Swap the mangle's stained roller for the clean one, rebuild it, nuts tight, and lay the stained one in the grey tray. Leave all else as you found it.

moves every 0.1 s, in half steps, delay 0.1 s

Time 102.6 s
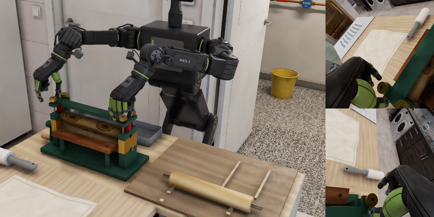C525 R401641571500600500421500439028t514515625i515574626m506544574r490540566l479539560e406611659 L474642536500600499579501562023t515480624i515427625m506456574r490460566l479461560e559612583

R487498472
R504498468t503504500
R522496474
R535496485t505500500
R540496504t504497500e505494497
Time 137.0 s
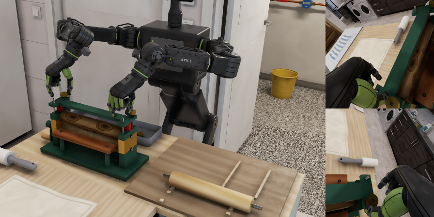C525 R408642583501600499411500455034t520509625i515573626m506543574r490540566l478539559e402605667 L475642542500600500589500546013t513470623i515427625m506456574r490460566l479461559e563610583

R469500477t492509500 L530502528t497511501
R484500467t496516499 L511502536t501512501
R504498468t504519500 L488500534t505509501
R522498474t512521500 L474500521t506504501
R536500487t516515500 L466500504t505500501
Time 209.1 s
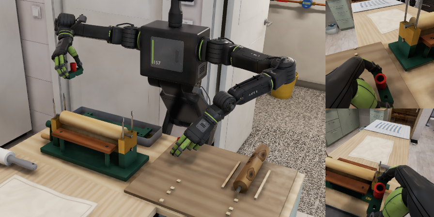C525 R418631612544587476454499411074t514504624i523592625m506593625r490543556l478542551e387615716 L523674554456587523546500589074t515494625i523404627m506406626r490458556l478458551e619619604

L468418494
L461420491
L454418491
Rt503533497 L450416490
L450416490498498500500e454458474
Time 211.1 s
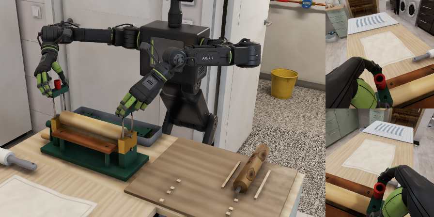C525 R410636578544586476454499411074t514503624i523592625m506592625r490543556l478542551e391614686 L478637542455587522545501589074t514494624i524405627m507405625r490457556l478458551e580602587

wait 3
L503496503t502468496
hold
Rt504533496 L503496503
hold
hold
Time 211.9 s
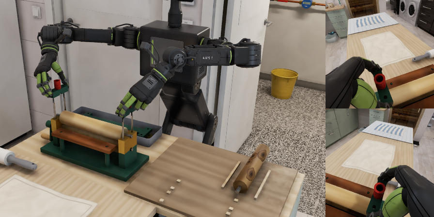C525 R410636578544586476454499411074t515503624i523592625m506592625r490543556l478542551e391614685 L478636542455587522545501589074t514494625i524405627m507405625r490457556l478458551e580602587

R502500501502500500500 L499500504502500500500
R502504501 L499504504501500498500
R502506501 L499504504
R502504501 L501502504t503468496i499510502m499520498
R503502503 L503504503
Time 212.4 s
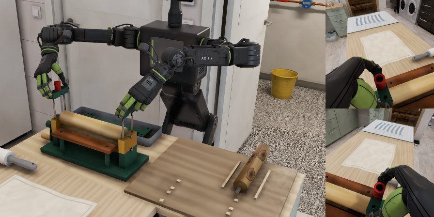C525 R410638578544587477454500411074t516503624i523592625m506592625r490543556l478542551e391614685 L478638543456587522545500589074t515494625i524404627m506405625r490457556l478458551e580602586

R501504504 L502504501
R500506502t501533496 L502504501
R502504501 L502504501
R502500501
hold
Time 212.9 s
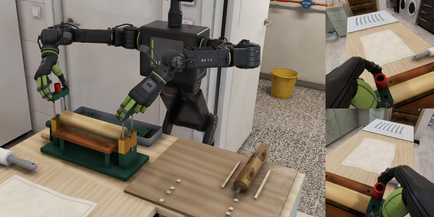C525 R410640578544587477454500411074t515503624i523592625m506592625r490543556l478542551e391615685 L478639543456587522545500589074t515494625i523404627m506405626r490457556l478458551e580603586

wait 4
R503496503
hold
hold
Lt501468496
hold
R502500501 L501502504500500502500
R503508503 L503508503500502506500
R503512503 L504512501500504506500
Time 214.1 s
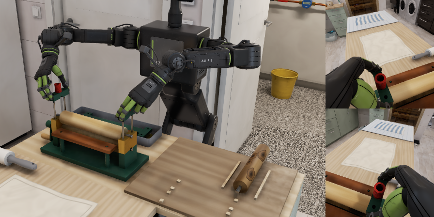C525 R410640578544587477454500411074t515503624i523592625m506592625r490543556l478542551e391615686 L478640543455586523546501589074t515494625i523404627m506405626r490457556l478458551e581604586

R500508502 L504510501
R500506502t501533496i500483500 L502506501
R501506504 L500506502
R501504504 L500504502
hold
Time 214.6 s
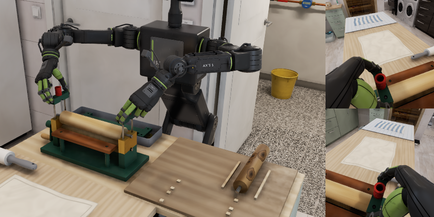C525 R410643578544587477454500411074t514504624i524592625m507593625r490543556l478542551e391616686 L478643543454586523547501588074t515494625i523404627m506405626r490457556l478458551e581605586

R502498501
L503496503
hold
R502506501 L502506501t500468496m501520498
R502524501 L502524501
R500540502 L502540501
R502544501500502500500 L500546502502498501500
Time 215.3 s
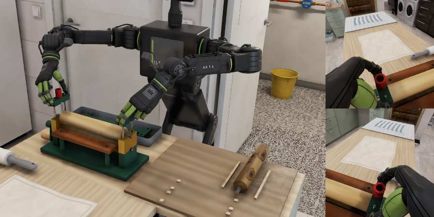C525 R410647578544587477454500411074t514503624i524592625m507593625r490543556l478542551e390619686 L478647543454586523547501588074t514494625i524404627m506405626r490457556l478458551e581608585

R503542503 L501544504e497514497
R503534503 L503534503
R502524501 L503524503
R502516501t503533497 L502518501
R502510501 L502510501t503468496i499510501
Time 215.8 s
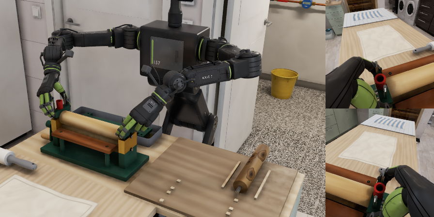C525 R410657578544587477453500412074t514503624i524592625m507593625r490543556l478542551e390622687 L478657543453585524546501589074t514494625i524404627m507405625r490457556l478458551e582611585

hold
hold
hold
Rt503525498i499488500m499487499 L500498502t501476498i500507501m499515499
R501492504t501509500i500496500m500496500 L502494501t500492500i500502500m500505500
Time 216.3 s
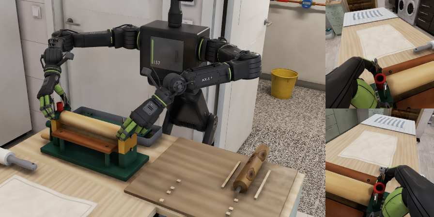C525 R410658578544587476453500412074t514503624i524592625m507592625r490543556l478542551e390623687 L478658543453585524546501589074t515494625i524404627m507405625r490457556l478458551e581611585

R490472509t500499500i500501500m500501500 L514474497t500501500i500499500m500499500
R477450514t500497500i500503500m500503500 L528452489t500503500i500497500m501497500
R464428521t499495500i500505500m500505500 L541428482t499505500i500496500m500495500
R463418526t500489499i500509500m500510500r500498504l500499504e498468515 L545420481t500514499i500494499m500491500r500502503l500502504
R470432520i500507500m500507500l500499503 L535434485t500512500i500495499m500495500r500503504l500501503
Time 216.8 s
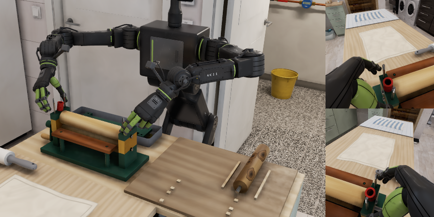C525 R405647581544587476453500412083t514499624i524597625m507597625r490543556l478542551e389618690 L484647540453585523546501589083t515499625i524400626m507401626r490457556l478458551e586608587

R478454512t501494500r500498507l501498506 L524454490i500497499r500502507l501502506
R489478507r500500504l500500503 L513478495t500501500i500501500
Rr500500504l500500503 Li500501500r500500504l500500503
Rr500500502l500500502 Lr500500502l500500502
Rt500501500r500500502 Lr500500502l500500502
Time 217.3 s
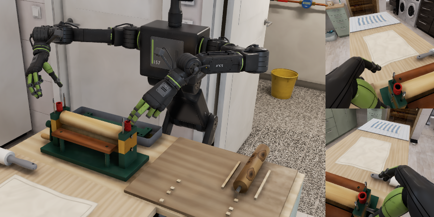C525 R401639583544587477453500412096t515491624i524603625m507603625r490541564l478540557e389616691 L488639537453585524546501589094t515509624i523402627m507397626r490460564l478460557e588607587

Rr500500502 Lr500500502
Rl501500501 Li499495498m499507500
Rr500499501 Lt500501500i496494498m498529494
Rr500499501 Lt500503499i494493497m498552473
Rl500499501 Li493493497m500549456
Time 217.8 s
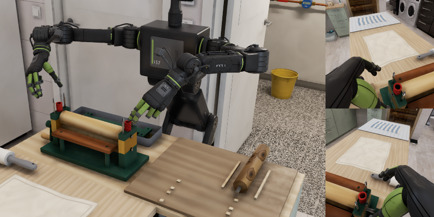C525 R401639583544587476453500412096t515492624i524603625m507603625r490540566l479540559e389616691 L489639538453585524546501589081t515510624i520400626m503427619r490460566l478460559e588607587

Lm503529460l501501501
Lm502509477
Lm500503493
Lm500501494
hold
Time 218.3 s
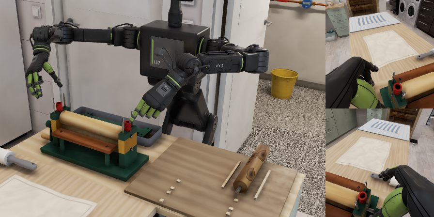C525 R401639583544587476453500412096t515492624i524603625m507603625r490540566l478539560e389616691 L489639538453585524546501589069t515512623i515398625m506457578r490460566l479461560e588607587

Ri499500500m499498500
Rt500499500i497501500m498481498
Rt500498499i494502499m498457484
Rt500497499i493502499m500447460
Rt500497499i494502499m501461457
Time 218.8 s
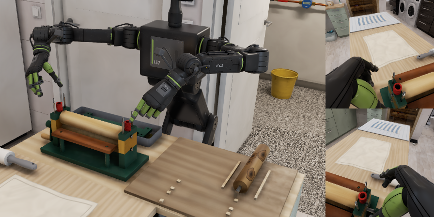C525 R401639583544587477453500412077t515490623i519604624m505560609r490540566l478539560e389616691 L489639538453585524546501589069t515512623i515398625m506457574r490460566l479461560e588607587

Rm501483469
hold
Rm500499494
Rm501500495
hold
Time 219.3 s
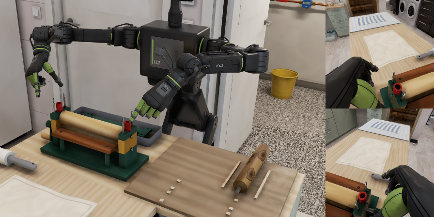C525 R401639583544587476453500412072t515487623i515606624m506543576r490540566l478539560e389616691 L489639538453585524546501589069t515512623i515398625m506457574r490460566l479461560e588607587

Rm500500498
hold
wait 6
R510496522503500505500t500506501i500497501 L503494528497500495500t500494501i500503500e506482507
R520496549505500511500t500517502i500488502 L504490557493500489500t500484501i500511500
R529496575506498515500t500517501 L504482590492498484500
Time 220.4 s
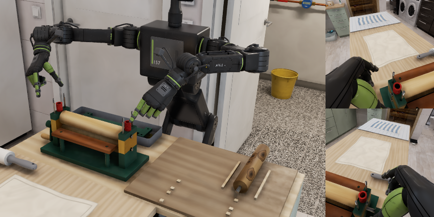C525 R402639586542588478453500412068t515491623i515604624m506543574r490540566l478539560e388615695 L489639541455587522546501589064t515509624i515402626m506457574r490460566l479461560e590603589

R537498592509498518500t500513500i500486500 L503480613491498480500t500488500
R542506595509498520500t500511500i500489500 L502492617488498478500t500488500i500508499
R544518586511498520500t500508500i500489500e497494554 L499510612491498480500t500494500i500504500e490460511
R548536575511498518500t500510500i500497500 L491532605493498481500t501485499i501515500m500500498r500500498l500499498e472464503
R551550566510498516500t500517499i500489500m500500498r500500498l501501498 L486548600493498481500t500498500i500503500m500499500r499500500l500499500e456472497
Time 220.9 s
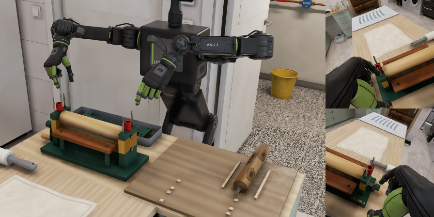C525 R412642609526595485454498411037t515511624i515584626m506543574r490540566l478539560e387614711 L489639570471595513544501590039t515489624i515414625m506457574r490460566l479461560e590593592

R553562555508498515500t500502500i500497500m501500500r500501500l501500500 L480566594492498484500t501487499i501514499m500500499r500500499l500500499e439484488
R553568547507498513500t501511498i501484498m500500498r500500498l500500499 L476578586492500485500t500503500i500499500m500500501r500500501l500500501e424494484
R551568539507498511500t500492501i500502500m500500501r500500501l500500501 L477582580495500489500t500503500e416502484
R545566532504498509500t500493500 L478580569498498490500e414510486
R535566524504498507500 L483574554498498492500i499498500
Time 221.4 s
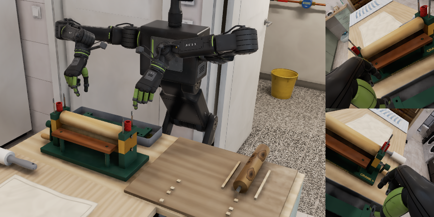C525 R425660623514599492455499410024t516520624i516575625m506543573r490540565l479539559e387618713 L483658593484599506543501590031t515485624i516421625m506456574r490460566l479461559e569592589

R527568518 L490572542497500495500
R517568510 L494572526497500497500
R510566506500500502500 L497572513500500498500e460538489
R507556502 L501558504e477534491
R504540501 L503542503e486528493
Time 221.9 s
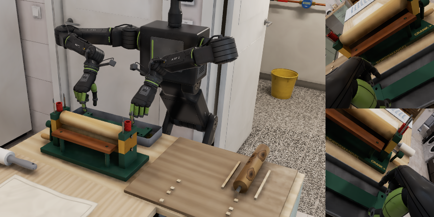C525 R429679626511599493456499410034t515513624i515580626m506544574r490540566l479539559e387625711 L480679601489599504543501590033t515487624i515420625m506456574r490460566l479461560e557601586

R502520501 L504522501e495518495
hold
hold
L502498501
hold
hold
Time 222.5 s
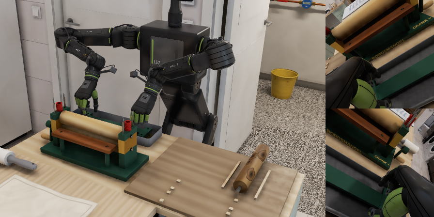C525 R429683626511599493456499410034t515513624i515580626m506544574r490540566l479539559e387625711 L480683601488599504543501590033t515487624i515420625m506456574r490460566l479461560e556603585

R502496500
hold
R502498500
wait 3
R504512499500498500500t500506501i500495500 L504512499t500494500i500505500
R504528499 L506526499
R504528499t500506500i500495500 L506528499i500505500
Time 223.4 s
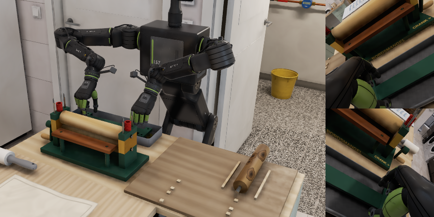C525 R429685626511599493457499410030t515515625i515578626m506544574r490540566l479539559e387627710 L480685601488599504543501590030t515484624i515422625m506456574r490460566l479461560e556606585

R504518499t500505500i500494500 L502520500t500496500i500505500
R502510501t500505500i500494500 Lt500497500i500505500
Ri500494500 L503502503t500497500i500505500
Rt500501500i500494500 Lt500497500i500505500
Rt500505499i500494499 L502498501t500496500i500505500
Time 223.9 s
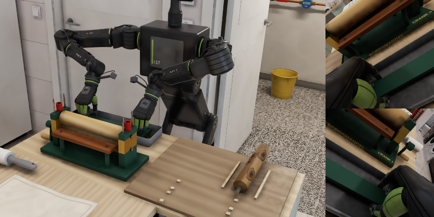C525 R429689626511599493457499410020t516522625i515571626m506543574r490540566l479539559e387628710 L481689600488599504543501590021t515479624i515429625m506457574r490460566l479461560e555608584

Rt501517495i502483495m500500498r500500498l500500498 Lt499500500i500499500
Rt502529491i504473490m500500497r500500497 Lt500490498i501511497m500500499r500500499l500500499
Rt502532489i504470488m500500497l501500497 Lt501478494i503522493m500500497r500500497l500500497
R504496501t502532489i504470488m500500497r500500497 Lt503469490i505530489
Rt503532489m500500497r500500497l501501498 Lm500500497r500500497l501499497
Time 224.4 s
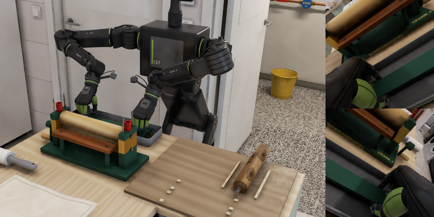C525 R429689626511599493457499410017t515524624i515568625m506544571r490540563l479539557e387628710 L480689600488599504543501590017t515477624i516432625m506456571r490460564l478461557e555608584

Rm500500497l501500498 Lt503470490i504529489m500500497r500500497l501499498
R506496500500498500500m500500497r500500497l500500498 Lm500500497l501499498
Li499530488m500500497r500500497l500500498
Rm500500497r500501497l500500498 Lm500500497l500500498
R508492498 L499492504m500500497r500499497l500500498
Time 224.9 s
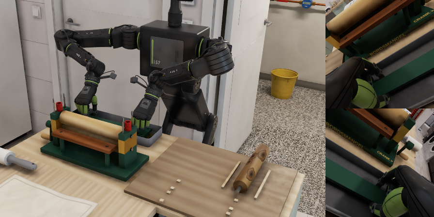C525 R429689626511599494456499410017t517524624i521568626m506544566r490540559l479540554e387628710 L481689600489599504541501591017t518477624i525432625m506456567r490460560l479460554e555608584

R508472498t502532489m500500497r500501498l500501498 L499474504t502469489m500500497r500499497l500499498
R508448500 L499448504e510462508
R508426498t503532489m500501498r499501498 L499428504t503469489m500499498r500499498l500499498e519448510
R507416496 L498416500e526446512
R505410488m500501499l500501499 L496412493e529446516
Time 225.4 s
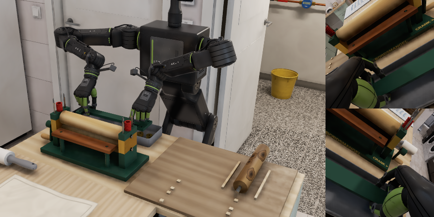C525 R429676626511599494456499410018t517524624i522568626m506544563r490541557l478541552e387623711 L481676600489599504541501591018t518477624i526432625m506456563r490458556l478458551e559599586

R504410483 L494412485t504469489i495530487m500499499r499499499e529448517
R501412473t504532488r500502499 L492414475
R500414465500498500500e504462466 L491414465
R496412458500500500500e505460462 L493410454t510469489i505527490r500499500
R494406450t503531489i498469487e508458457 L491406449
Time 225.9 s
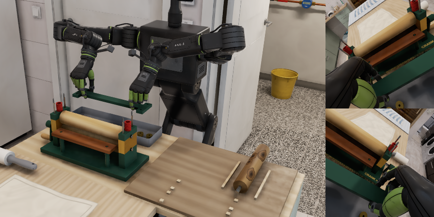C525 R427653617511599494456499410017t519524624i522569626m506545563r490543556l478542551e387614704 L479653592489599505543501590018t515477624i515433625m506455563r490457556l478458551e567587590

R493410446500500500500 L490410443
R490420445 L489422439
R486436435500502500500t507531489i504470489 L489438431
R482452426 L488454420498500499500e492500500
R481470416499504502500 L486472411e484506496
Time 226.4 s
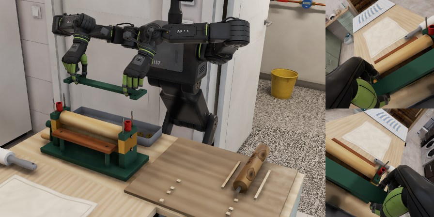C525 R424635600511599494456500410018t516524624i514568625m506545563r490543556l478542551e391606689 L475635574489599505544501590018t517477624i516432625m506455563r490457556l478458551e569585592

R480484412499506502500 L485486407e477516491
R480494412 L485494407e470522489
R479498417 L484498411e466524488
R481502433498504500500 L488502427498500500500e469520491
R486510454 L493510448
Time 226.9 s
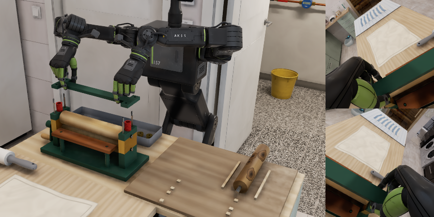C525 R419633577511599494455500411018t516524624i516569626m506545563r490543556l478542551e398604672 L470633550489599505545500589018t517477624i516432625m506455563r490457556l478458551e562589589

R492520477499504502500 L498520474
R494524493499504502500 L501526489t506469489
R496518501 L504520499
R497508503
hold
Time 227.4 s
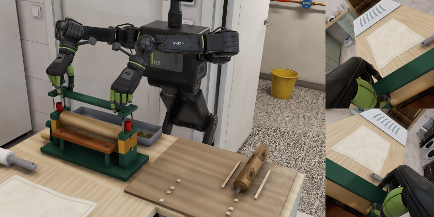C525 R418638573511599494454499411018t516524624i516569626m506545563r490543556l478542551e399606670 L470638546489599505545501589018t518477624i516432625m506455563r490457556l478458551e560592588

hold
R497504503 L502502500
R497508503 L502506500
R497510503 L504506499
R499510502 L504504501
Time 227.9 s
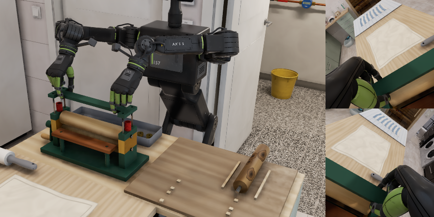C525 R418639573511599493454499411018t516524624i516569626m506545563r490543556l478542551e399607670 L469639546489599504545501589018t517477624i516432625m506455563r490457556l478458551e560593588

R499510504 L504504501
R499508504 L505506503
R497506505 L505508503
R497506505 L502508501
hold
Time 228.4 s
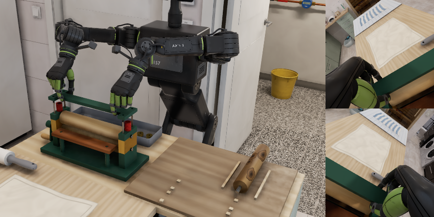C525 R418641573511599494454499411018t516524624i516569626m506545563r490543556l478542551e399608670 L469641546489599504545501589018t517477624i516432625m506455563r490457556l478458551e560594588

L504500501
hold
hold
R497506503 L504506501t505469489
R497512503 L504512501
R497512503 L504514501
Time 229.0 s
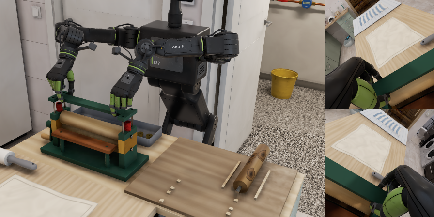C525 R418643573511599494454499411018t516524624i516569626m506545563r490543556l478542551e399609670 L469643546489599504545501589018t517477624i516432625m506455563r490457556l478458551e560595587

R497508505 L504510501
R497508505 L505508503
R497508505 L505508503
hold
hold
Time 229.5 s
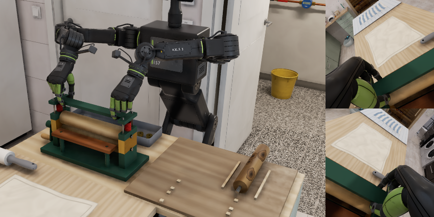C525 R418645573511599494454499411018t516524624i516568626m506545563r490543556l478542551e398610670 L469645546489599504545501589018t517477624i516432625m506455563r490457556l478458551e560596587

Rt505531489i504470488
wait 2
R497502505 L504504501
R497508505 L504508501
R497510505 L504510501
R497508505 L504510501
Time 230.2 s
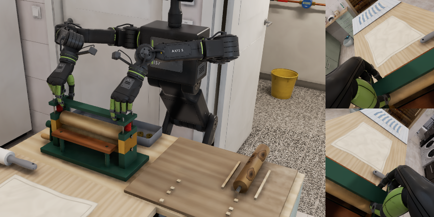C525 R418647573511599494454499411018t516524624i516569626m506545563r490543556l478542551e398611670 L469647546489599504545501589018t517477624i516432625m506455563r490457556l478458551e560596587

R497504505 L504506501500498500500
hold
R497500503
R497500503
Rt504524493i502477492 Lt504476493i502521493
Rt501508498i500492498 L504500501t501492498i500507498
R497498505t500499500i500501500e501494498 L504496501t500501500i500499500
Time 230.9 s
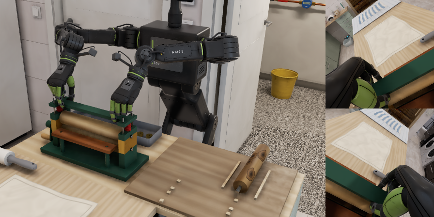C525 R418647573511599493454499411018t516524624i515569626m506545563r490543556l478542551e398611670 L469647546489599504545501589019t517477624i516432625m506455563r490457556l478458551e560597587

R497496505t500497500i501503500 L504476501t500503500i500497500
R497492505t500495500i501505500 L503454503t500505500i501495500
R501478504t500494500i500506500m500499505r500498504l500499504 L502440508t499505500i500494500m500501505r500502503l500502504e495472512
R501460504t499496500i499504500m500499506l500499503 L506440515500502500500t499503500i500496500m500502507r500503504l500501503
R501446504t499499500i499501500m500500506r500498507l501498506 L516456531500506498500t499500500i499498500m500501508r500501505l501502506
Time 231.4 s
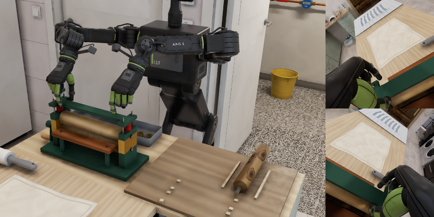C525 R417643574510599493453499412028t516517624i516576626m506544566r490542559l478541554e399608670 L470636547489599504545501589027t516483624i516425625m506456567r490459558l478460553e561591589

R502440508m500500506r500500504l500499503 L527478549499510496500t499499500m500501507r500501503l501501504
R503450522500504502500m500500506r500500502l500500503 L536494569497512497500l500500503
R502466543500506502500t500501500r500500502l500500502 L541506582497516495500m500500503r500500502l500500502e551488508
R501484564502510501500r500500502 L542516586499516494500r500500502l500500502e549490508
R499498581503512503500 L542528584499516494500l501501502e545500505
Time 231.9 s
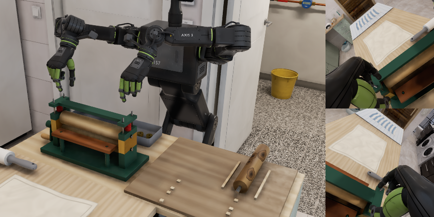C525 R418632582509599494449499414027t515518624i515575626m506544574r490541564l478540558e397604676 L479635565493600503556501583026t516482624i515425625m506457574r490459563l478461558e573587591

R498508589503514505500r500500502l501500501e476496560 L538544577499514494500r500500502e537510501
R498516593505514503500e477500564 L534560570499514496500r500500502e528516497
R500528591505512503500 L530576563499512496500r500500502e521522493
R500540584505512503500r500499501 L529586559499512496500e514530490
R500552574505512503500 L529590557499512496500e507534488
